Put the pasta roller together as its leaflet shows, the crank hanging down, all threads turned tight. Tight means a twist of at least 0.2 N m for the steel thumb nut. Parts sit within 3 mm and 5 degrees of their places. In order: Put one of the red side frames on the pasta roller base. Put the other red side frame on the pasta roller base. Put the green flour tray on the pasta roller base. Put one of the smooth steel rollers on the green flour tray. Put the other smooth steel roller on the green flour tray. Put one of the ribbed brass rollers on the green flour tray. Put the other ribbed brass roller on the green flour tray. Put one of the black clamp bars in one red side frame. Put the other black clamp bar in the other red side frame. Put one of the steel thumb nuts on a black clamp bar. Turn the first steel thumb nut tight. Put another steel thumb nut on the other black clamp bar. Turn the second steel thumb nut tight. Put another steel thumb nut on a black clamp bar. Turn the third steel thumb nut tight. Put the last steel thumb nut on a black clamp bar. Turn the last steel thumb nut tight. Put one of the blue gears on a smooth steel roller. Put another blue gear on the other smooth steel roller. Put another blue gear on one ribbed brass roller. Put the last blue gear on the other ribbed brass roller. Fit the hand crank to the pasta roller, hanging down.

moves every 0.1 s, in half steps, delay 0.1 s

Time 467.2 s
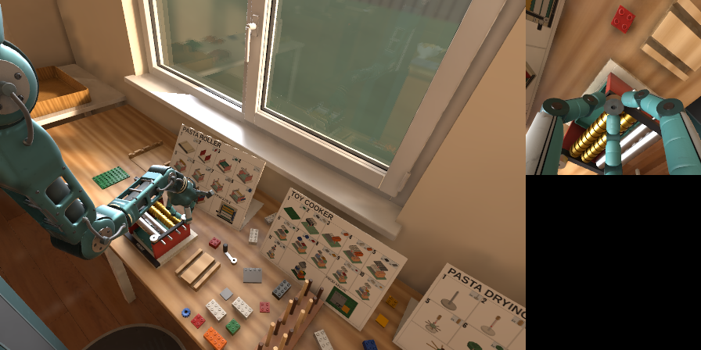C541 R451698416500600500446500416023t500481652i517510652m483510653e420627340

R500500498500522500500t500503499i496498498m505497498
R500500498500524500500t500511495i486492492m514492492
R500502498498524500500t500518489i477486484m523487484
R500500500498526500500t500520488i475485483m525486482
R498500498500526500500m524486484
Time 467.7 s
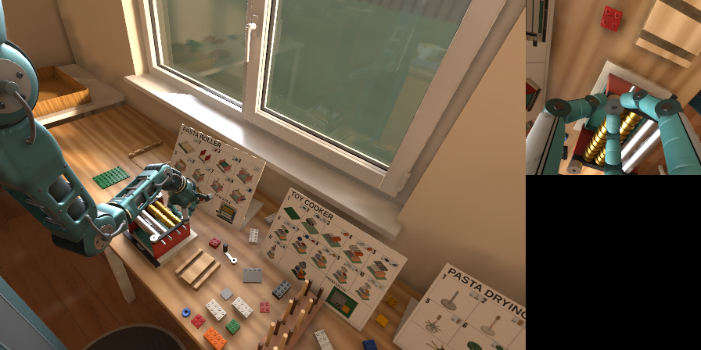C541 R451698416500600500431500428018t500483652i516509652m485509651e420627341

R500498498500490500500t500519490
R500498498500478500500
hold
hold
hold
R498500500500530500500
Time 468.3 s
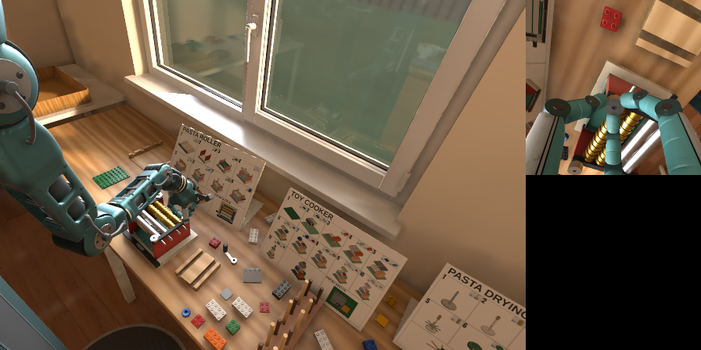C541 R451698416500600500432500427018t500483651i516509652m485508651e420627341

R498500500500562500500
R498500500500588500500
R498500498498604500500
R498500498498612500500
R498500500500612502500
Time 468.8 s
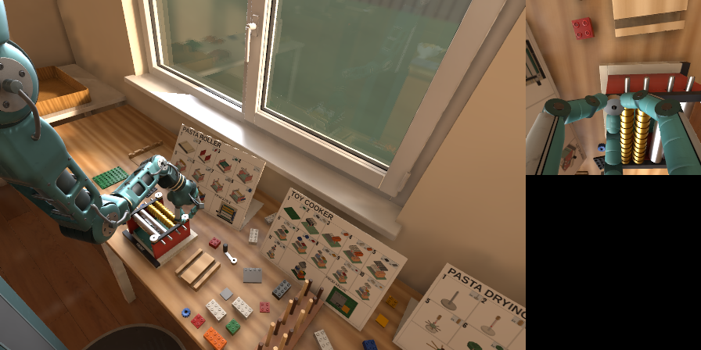C541 R451698417500600500402500479018t500483651i516509652m485508651e421625350

R498500500500612502500
R498500498498612500500
R498500498498612500500
R498500500500612502500
R498498500500612502500
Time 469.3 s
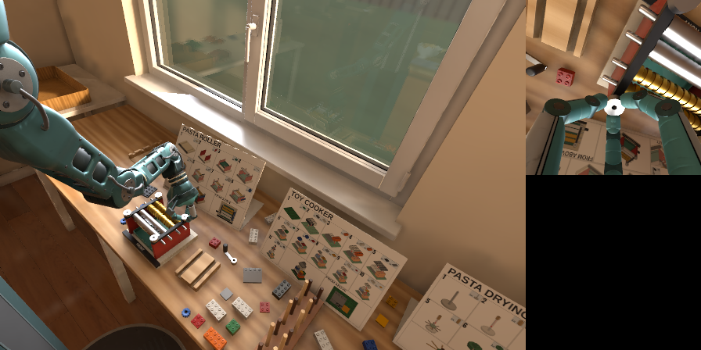C541 R451698416500600500441500581018t500483651i516509651m485508651e427616372

R500498498500612500500
R500500498500612500500
R500498500500610502500
R500498500500590502500
R500498500500568500500i475485483m524488485
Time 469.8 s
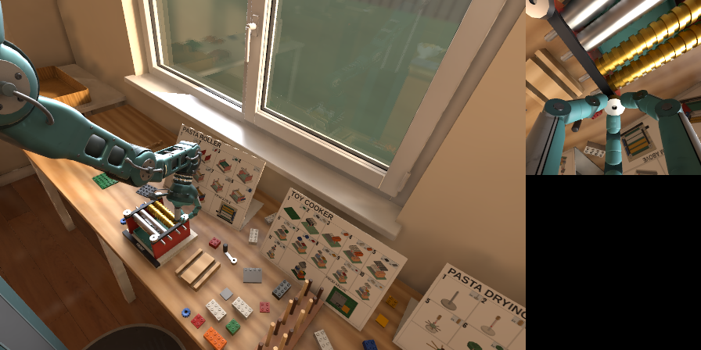C541 R451698416500600500538500592018t500483651i516509652m485508651e436610378

R500498500500558500500
R500498500502556500500
R500498500502558500500
R500498500500558500500
R500498500500556500500i475485483m524488485
